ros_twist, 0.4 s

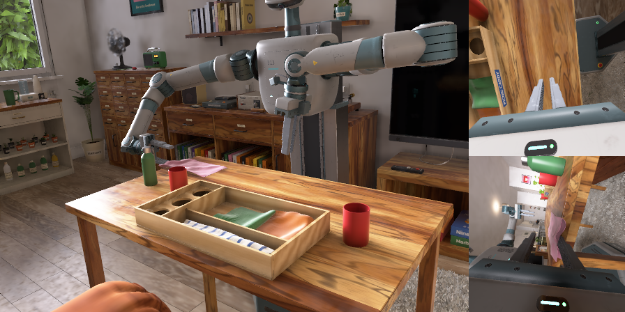R 434 -396 32, 0 100 -5, 0 -5 -100, 60. L 439 170 132, 0 -17 -99, -100 0 0, 16. Base. Camera 1425 802 460, -73 -63 -28, -64 77 -6

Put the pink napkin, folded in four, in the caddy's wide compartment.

right_twist: {linear: {x: 0.000, y: 0.014, z: 0.003}, angular: {x: 0.00, y: 0.00, z: 0.00}}
right_gripper: {position: 0.060}
left_twist: {linear: {x: 0.000, y: 0.000, z: 0.000}, angular: {x: 0.00, y: 0.00, z: 0.00}}
left_gripper: {position: 0.016}
cmd_vel: {linear: {x: 0.000, y: 0.000}, angular: {z: 0.000}}
